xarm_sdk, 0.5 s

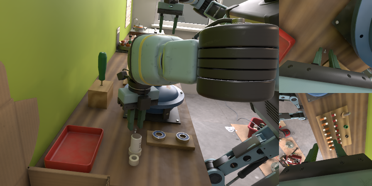R 399 -334 252, 0 1 -100, 100 -5 0, 50. L 494 137 26, 1 -1 -100, -86 -50 0, 22. Base. Camera 484 689 387, 1 -91 -42, -99 -5 9
right.set_servo_cartesian([398.5, -333.9, 252.4, 179.9, -0.8, 87.4])
right.set_gripper_position(385)
left.set_servo_cartesian([494.0, 137.2, 26.2, -179.8, -1.0, -59.7])
left.set_gripper_position(171)
base.move(0.0, 0.0, 0.0)

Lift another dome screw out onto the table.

right.set_servo_cartesian([398.6, -333.8, 252.4, 179.9, -0.8, 87.4])
left.set_servo_cartesian([476.3, 119.1, 116.9, -179.7, -0.4, -61.8])
